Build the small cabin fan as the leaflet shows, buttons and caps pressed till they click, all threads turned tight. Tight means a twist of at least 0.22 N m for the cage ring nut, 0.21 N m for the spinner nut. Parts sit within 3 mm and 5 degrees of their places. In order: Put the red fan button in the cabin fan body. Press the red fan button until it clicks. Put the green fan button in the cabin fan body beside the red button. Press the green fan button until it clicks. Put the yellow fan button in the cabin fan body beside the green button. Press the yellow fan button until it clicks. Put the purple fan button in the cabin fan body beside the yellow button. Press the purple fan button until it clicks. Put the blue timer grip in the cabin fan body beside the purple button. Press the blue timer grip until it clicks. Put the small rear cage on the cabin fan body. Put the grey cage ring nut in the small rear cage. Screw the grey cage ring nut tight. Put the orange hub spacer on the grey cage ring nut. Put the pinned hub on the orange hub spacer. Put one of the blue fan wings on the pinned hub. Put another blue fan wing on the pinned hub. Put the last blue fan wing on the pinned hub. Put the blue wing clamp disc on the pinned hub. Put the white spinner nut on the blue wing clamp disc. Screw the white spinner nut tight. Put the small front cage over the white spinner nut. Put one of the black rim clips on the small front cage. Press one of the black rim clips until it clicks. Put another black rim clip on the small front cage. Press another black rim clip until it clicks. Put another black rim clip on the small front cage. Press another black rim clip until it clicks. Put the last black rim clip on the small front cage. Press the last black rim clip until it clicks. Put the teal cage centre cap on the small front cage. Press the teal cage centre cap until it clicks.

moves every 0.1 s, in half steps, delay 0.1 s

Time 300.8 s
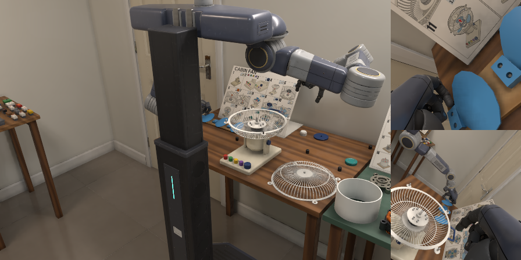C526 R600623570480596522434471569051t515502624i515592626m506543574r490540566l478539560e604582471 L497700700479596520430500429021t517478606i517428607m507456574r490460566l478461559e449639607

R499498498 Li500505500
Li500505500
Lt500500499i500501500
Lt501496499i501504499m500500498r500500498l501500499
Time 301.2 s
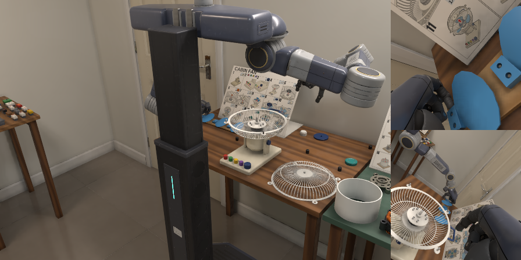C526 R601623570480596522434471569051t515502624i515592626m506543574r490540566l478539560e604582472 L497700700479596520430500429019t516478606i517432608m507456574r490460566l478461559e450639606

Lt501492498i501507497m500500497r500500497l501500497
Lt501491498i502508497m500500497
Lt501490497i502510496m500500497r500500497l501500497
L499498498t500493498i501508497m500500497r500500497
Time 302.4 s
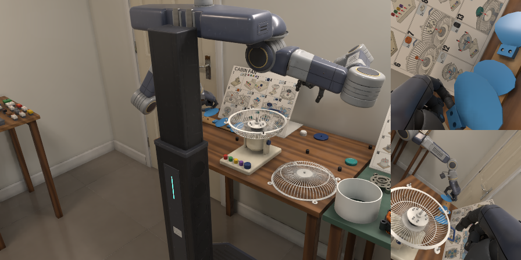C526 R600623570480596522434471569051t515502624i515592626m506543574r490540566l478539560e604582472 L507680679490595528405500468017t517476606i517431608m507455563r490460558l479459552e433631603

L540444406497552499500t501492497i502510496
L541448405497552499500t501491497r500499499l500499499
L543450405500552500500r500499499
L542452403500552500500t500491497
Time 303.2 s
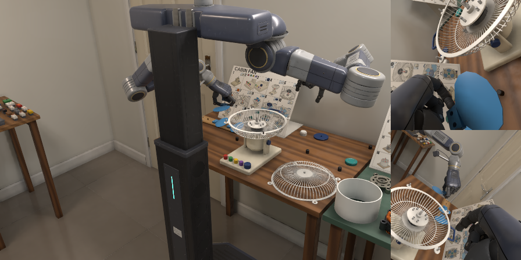C526 R600623570480596522434471569051t515502624i515592626m506543574r490540566l478539560e604582472 L528659637513595527411500545017t517476607i518432608m507455563r490457556l478458551e427622617

L545470399498550501500t500494498i501508497
L545474399498550501500t500497499i500505498
L545478399499552498500i501505498e579532535
L543484405499548498500m500500501r500500501e592552496
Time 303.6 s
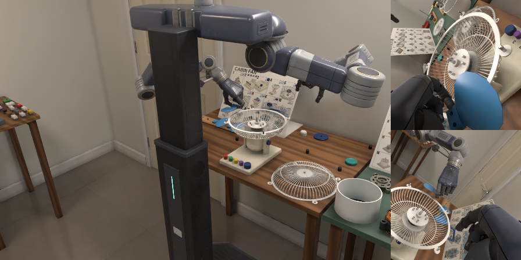C526 R601623570480596521434471569051t515502624i515592626m506543574r490540566l478539560e604582472 L540653613523596518439500579017t517476607i517431608m507455563r490457556l478458551e440627628

L532492425500538500500t500496498i501506498e582554468
L522496446500526500500i501505498e565544454
L518498457500522500500e563548420
L516502458499522498500t500497499e576554370
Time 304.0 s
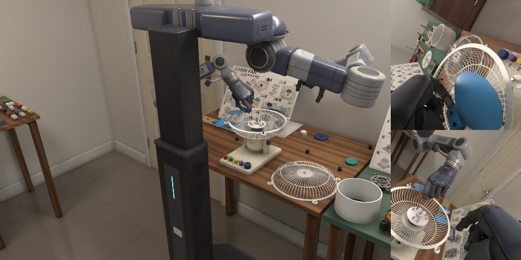C526 R601623570480596521434471569051t515502624i515592626m506543574r490540566l478539560e604582471 L546652600526596513457500590017t517476606i517431608m507455564r490457556l478458551e457638616

L517506455500522500500e586542338
L517510455500522500500e582516353
L512514462498520501500t500496499i501506498e545502419
L506518478500514500500t500497499e514498478
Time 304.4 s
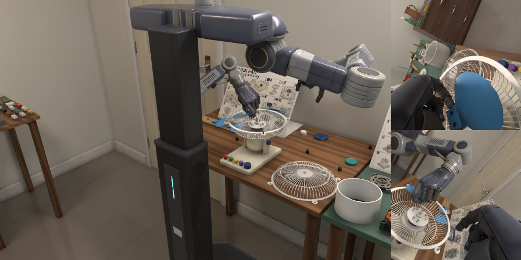C526 R601623569480596522434470569051t515502624i515592626m506543574r490540566l478539560e604582472 L550654592528596508470500595017t517476607i518431608m507455564r490457557l478458551e472644589

L501510493500508500500e504500500
L497502499i500505498e503500501
hold
hold
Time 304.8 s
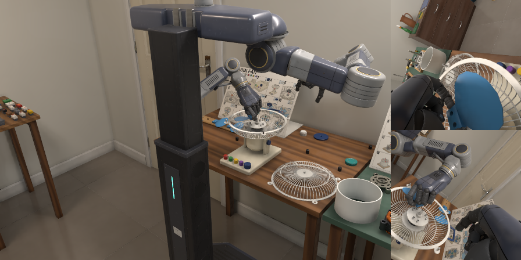C526 R600623570480596521434471569051t515502624i515592626m506543574r490540566l478539560e604582472 L550656591528596507474500596017t517476607i517431608m507455564r490457557l478458551e472644590

hold
hold
L496500502
L495500502
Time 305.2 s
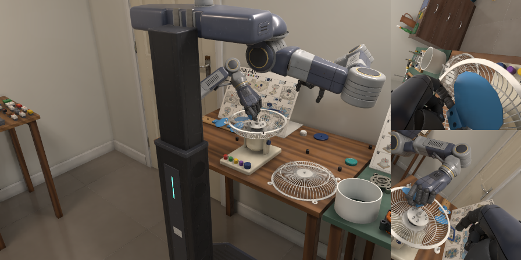C526 R601623570480596522434470569051t515502624i515592626m506543574r490540566l478539560e604582472 L551656591528596507473500596018t517476607i517431608m507455564r490457557l478458551e472644590

hold
hold
hold
L491516504501508508500
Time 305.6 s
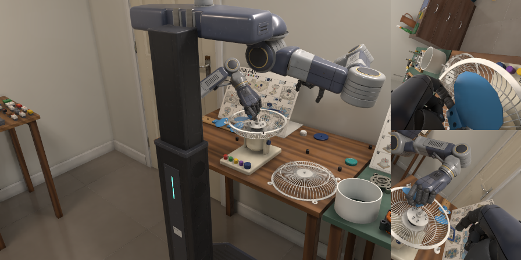C526 R601623570480596522434470569051t515502624i515592626m506543574r490540566l478539560e604582472 L550656591528596507473500596018t517476607i517431608m507455564r490457557l478458551e472644590

L488530507501516513500
L495524502500512509500t500496499i501506498e526498480
L501514497i501505498e507500501
L503510497e500500504
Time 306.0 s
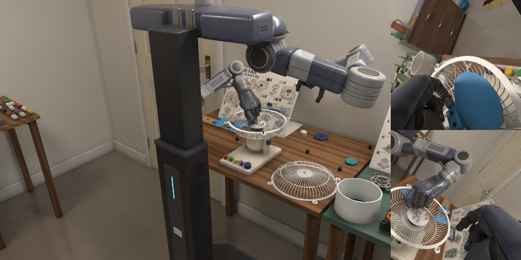C526 R601623570480596522434470569051t515502624i515592626m506543574r490540566l478539560e604582472 L550661592522597506481499598018t517476607i517431608m507455564r490457557l478458551e477643586

L503508497e500500504
L499508498e495500509
L498508501e492500512
R498500501 L498508501t500496498i501506498e493502510
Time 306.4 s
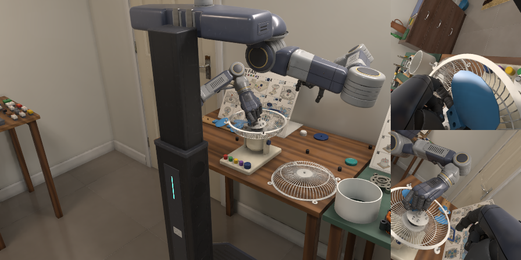C526 R600623570480596522434471569051t515502624i515592626m506543574r490540566l478539560e604582472 L550662592522597506481499598018t517476606i517431607m507455564r490457557l478458551e476643587

Lt500495498i501507498e498502505
Lt499494498i501508497m500500499r500500499
Lt499497499i501505499
Lt499496499i501506498
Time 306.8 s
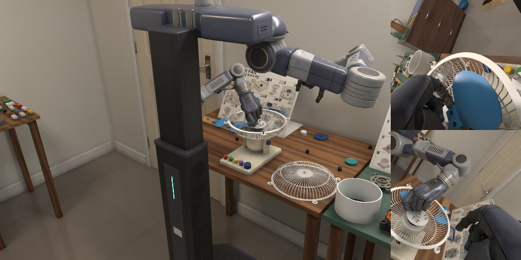C526 R601623570480596522434470569051t515502624i515592626m506543574r490540566l478539560e604582472 L550663592522597506481499598018t518476606i517431607m507455563r490457556l478458551e475644588

L497500499500496500500t499495499i501507498
L498502496500492500500t499497499i500505499
L498502496500490500500
L498502496500490500500i501504499
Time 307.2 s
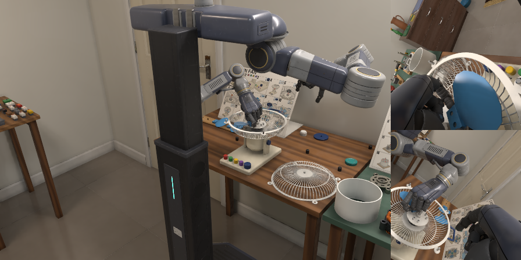C526 R601623570480596522434471569051t515502624i515592626m506543574r490540566l478539560e604582472 L550664591521597507475498597018t517476607i517431608m507455563r490457556l478458551e472644591

Lt500499499i501502499
L497500499t500501500i500499500
Lt500503500i500498500
Lt499504501i499497500
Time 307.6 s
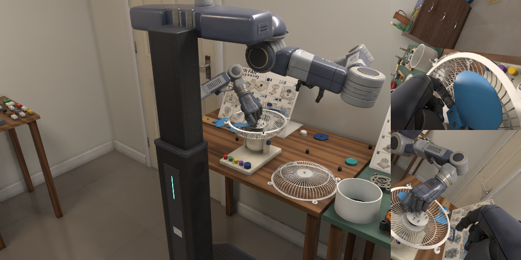C526 R601623570480596522434470569051t515502624i515592626m506543574r490540566l478539560e604582472 L550664591521597507474498596020t517477607i517430608m507455563r490457556l478458551e471644592

Lt499504500i499496499
Lm500501503r500501502l500501501
Lm500501507r500503504l501503503
Li500499500m500501508r500501505l500501504
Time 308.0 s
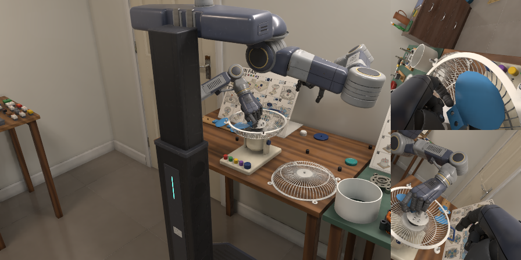C526 R601623570480596522434470569051t515502624i515592626m506543574r490540566l478539560e604582472 L550664591521597507474498596025t517481607i516426607m507456566r490458558l478460552e471644592

Lt500499500m500500506r500501503l500501503
Lm500500505r500500502l500499504
Lr500500502l501501504
Lr500500502l501501504
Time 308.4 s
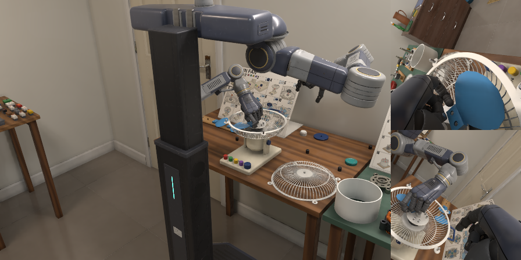C526 R601623570480596522434470569051t515502624i515592626m506543574r490540566l478539560e604582472 L550664591521597507474498596024t517481607i516426607m507457573r490459562l478460557e471644592

L497496499r500500502
L496480500r500500502
L496464502r500500502e524498481
L498472501
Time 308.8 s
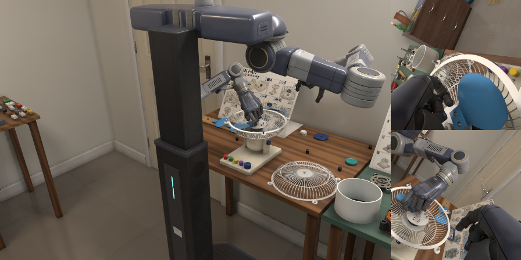C526 R601623570480596522434471569051t515502624i515592626m506543574r490540566l478539560e604582472 L550660591521597507474499597024t517480607i516426607m507457574r490459564l479461559e473644590

Lr500500502
Lr500501501e494502511
Le492502517
hold
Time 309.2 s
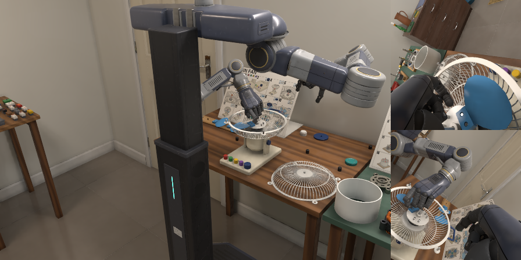C526 R601623570480596522434470569051t515502624i515592626m506543574r490540566l478539560e604582472 L550658591522597507474498597024t517480607i516426607m507457574r490460566l479461559e474643591

hold
hold
Le495502509
Le494502511
Le495502513
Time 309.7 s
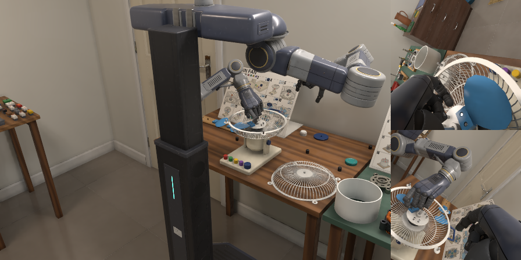C526 R601623570480596522434470569051t515502624i515592626m506543574r490540566l478539560e604582472 L550659591521597507474498596024t517480607i516426607m507457574r490460566l479461559e474644592

hold
hold
hold
hold
